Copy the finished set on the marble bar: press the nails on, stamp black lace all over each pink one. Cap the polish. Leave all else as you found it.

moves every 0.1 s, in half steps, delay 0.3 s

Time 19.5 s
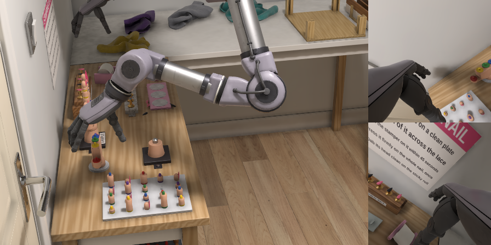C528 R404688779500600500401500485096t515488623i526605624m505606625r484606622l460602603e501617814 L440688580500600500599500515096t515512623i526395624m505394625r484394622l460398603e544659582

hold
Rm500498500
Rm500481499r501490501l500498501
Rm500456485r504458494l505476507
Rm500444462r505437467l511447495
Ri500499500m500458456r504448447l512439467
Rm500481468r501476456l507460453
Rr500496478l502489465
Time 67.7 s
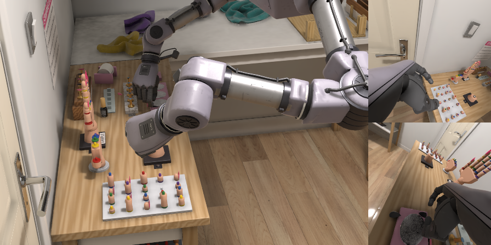C528 R461732716500600500475500403014t516526608i523567609m505544574r489540566l473538560e531643758 L479659534506569572599484507023t515480625i523427625m505457574r489460566l473462559e581632514

hold
Rt500502501i500498500
Rt500505501i500495500
hold
Ri500495500
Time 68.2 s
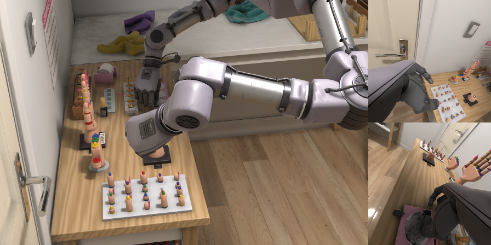C528 R461735717500600500474500403013t516527608i523567609m505544574r489540566l473538560e532646756 L479659534506569572599485507023t515480625i523427625m505457574r489460566l473462559e581632514

Ri500495500
Ri500495500
Rt499501500i499495500
Rt499502500i499495500
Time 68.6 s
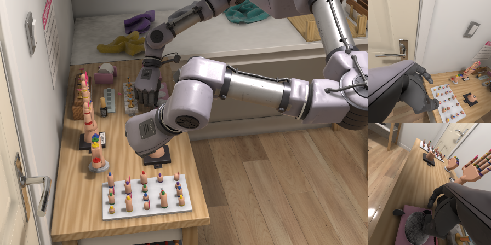C528 R461735717500600500474500403006t516532608i522561610m505544574r489540566l473538560e532646756 L479659534506569572599485507023t515480625i523427625m505457574r489460566l473462559e581632514

Rt500503501i500495500
Rt500503501i500495500
Rt500501500i500499499l500500499
Rt501503498i500497497m500500498r500500498l500500498
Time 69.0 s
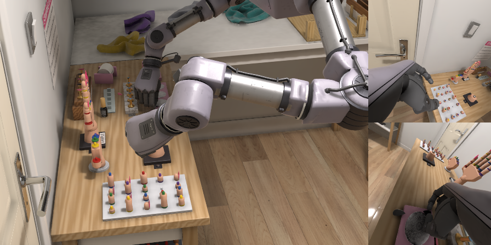C528 R461735717500600500474500403001t515533607i522555610m505544574r489540566l473538560e532646756 L479659534506569572599485507023t515480625i523427625m505457574r489460566l473462559e581632514

Rm500500497r500500497l500500497
Rt501505499i500496498m500500497
Rm500500497r500500497l500500497
Rt501506498i500495498m500500497r500500497
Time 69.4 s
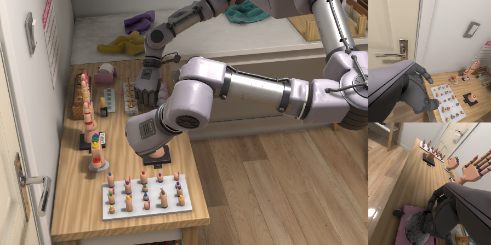C528 R461735717500600500474500403000t515533608i521554609m505544573r489540565l473538559e532646756 L479659534506569572599485507023t515480625i523427625m505457574r489460566l473462559e581632514

Rt501506498i500494498m500500497l500500498
R500500500t501507497i500493497m500500497r500500497l500500498
R500490500
R502478499500504500500m500500497r500501497l500501498
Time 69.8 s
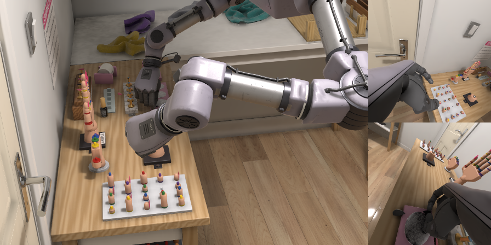C528 R461735717500600500474500403000t515534608i521554609m505544569r489540562l473538555e532646756 L479659534506569572599485507023t515480625i523427625m505457574r489460566l473462559e581632514

R503476501498528501500
R504484500497556502500m500500497r500501498l500501498
R508494498495576503500
R506500494493584504500m500501498r500501498l500501499
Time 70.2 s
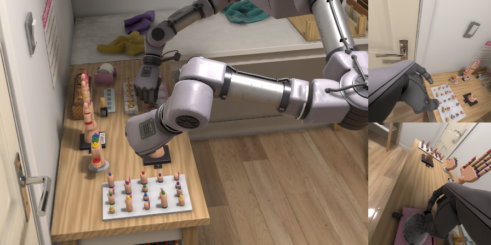C528 R461732716500600500471500404000t515534608i521553610m505544566r488541558l473538553e532643758 L479659534506569572599485507023t515480625i523427625m505457574r489460566l473462559e581632514

R506502494492584507500
R506502494494586506500
R509502495495586507500
R506504494498582508500
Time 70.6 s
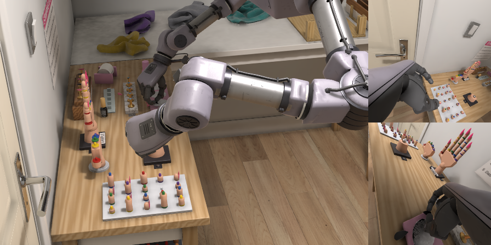C528 R462731716498600497426496433000t515534608i521553610m505544563r488542556l472539552e544642758 L479659534506569572599485507023t515480625i523427625m505457574r489460566l473462559e581632514

R508504493500580507500
R508504493501586506500
R505504493501596509500
R505506493502600511500
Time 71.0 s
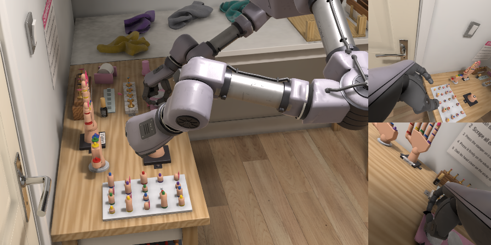C528 R464732715492600497401491487000t515534608i521553610m505545563r488542556l472539552e562651742 L479659534506569572599485507023t515480625i523427625m505457574r489460566l473462559e581632514

R505506493503600510500
R505504493504602507500
R505502493507602505500
R503502494508602502500
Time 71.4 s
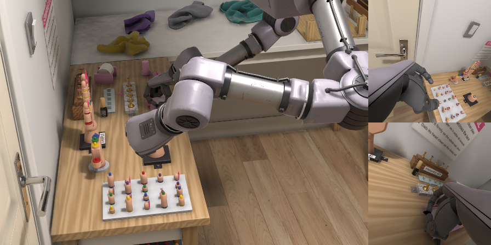C528 R465732715486599505416486553000t515534608i521553610m505545563r488542556l472539552e568660720 L479659534506569572599485507023t515480625i523427625m505457574r489460566l473462559e581632514

R502504492508600502500
R502504492508592502500
R501506495507580500500
R502512496504556500500
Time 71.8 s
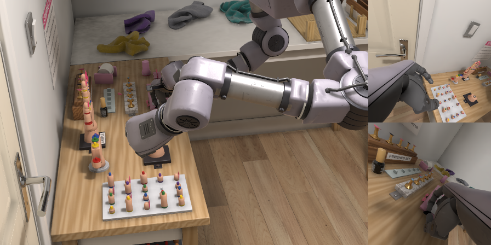C528 R466733714490598517473480594000t515534608i521553610m505545563r488542556l472539552e558669698 L479659533506569572599485507023t515480625i523427625m505457574r489460566l473462559e581632514

R502516499502528499500t502506498i500495497l500501499
R503514501t501503499i500498499
Rt500499500i500501500l500499500
R500500500499502498500l500499501
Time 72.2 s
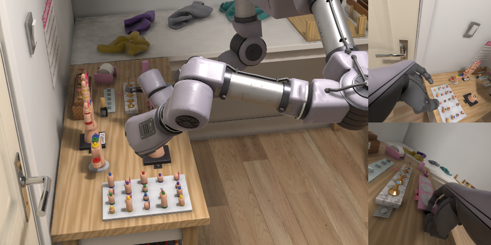C528 R466735713498597524521477595000t515534608i521553610m505545563r488542556l472539552e540673690 L478659534506569572599485507023t515480625i523427625m505457574r489460566l473462559e581632514

Ri500501500
R500500500t500498500i500502500m500500501r500500501l500500501
Rt500495500i501508500m500499505r500499505l500499504
Rt500492500i501510499m500498507l500499505
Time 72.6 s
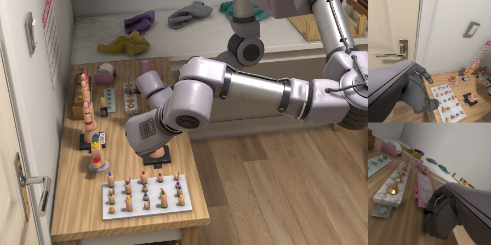C528 R467736713500597524524477594001t515533608i521554610m505545563r488542556l472539552e538673690 L479659534506569572599485507023t515480625i523427625m505457574r489460566l473462559e581632514

Rt500491501i501511500m500498508r500499505l500499505
Rt501495500m500500506r500499505l500499504
Rm500501504r500499505
Rt500501500
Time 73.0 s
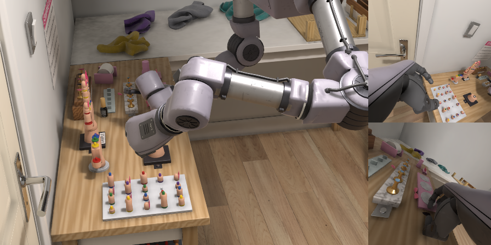C528 R467736713500597524524477594011t515527608i522562609m505543568r488541560l473538556e538673690 L479659534506569572599485507023t515480625i523427625m505457574r489460566l473462559e581632514

R500500500500498500500t499500500i500502500m500500502l500500501
R500500500497492499500t500496500i501505500m500500501
R503498501493486500500t500494501i501506500
R503498501491482501500
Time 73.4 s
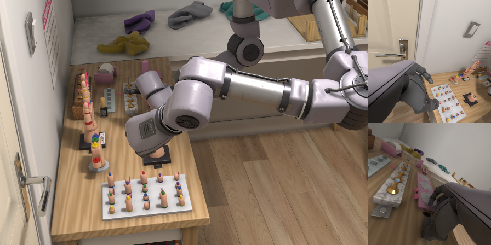C528 R467736713500597524524477594016t516524608i523568610m505544573r489540565l473537559e538673690 L479659534506569572599485507023t515480625i523427625m505457574r489460566l473462559e581632514

R502498503491482501500t500497500
R501498502493488500500
Rt500500499
R499498498500498500500
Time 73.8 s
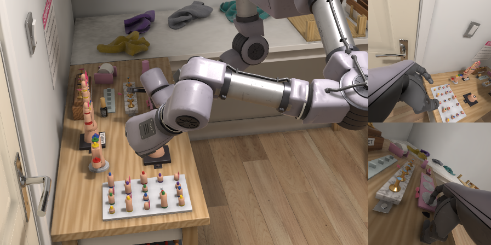C528 R467736713498598519513481597025t515519609i523574610m505543574r489540566l473537559e542673691 L479659534506569572599484507023t515480625i523427625m505457574r489460566l473462559e581632514

hold
R500500500
hold
hold
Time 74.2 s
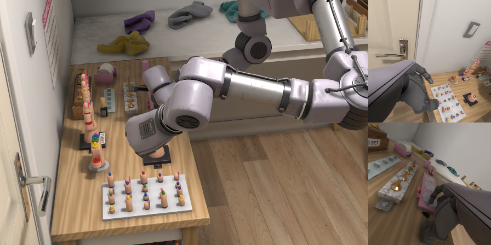C528 R467735713497598517509483598025t515518608i523574610m505543574r489540566l473537559e544673692 L479659534506569572599485507023t515480625i523427625m505457574r489460566l473462559e581632514

R501504506
R503506510
R503506514
R501504513
R500502512i500501500
R500500512
